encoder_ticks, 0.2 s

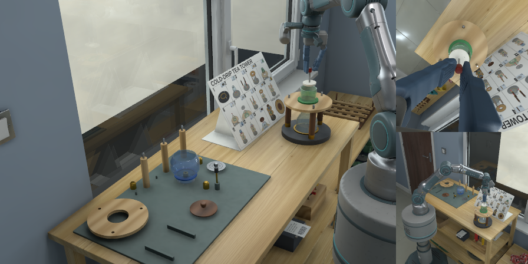R joints 45 37 74 0 68 15, 488 -457 284, 0 -1 -100, 87 50 0, 12. Torso joints 205. Base. Camera -190 1222 946, 52 -72 -46, -82 -57 -4
2559,2470,2886,2047,2827,2219,12,205,0,0,2048

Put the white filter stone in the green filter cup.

2557,2475,2903,2047,2807,2222,8,205,0,0,2048
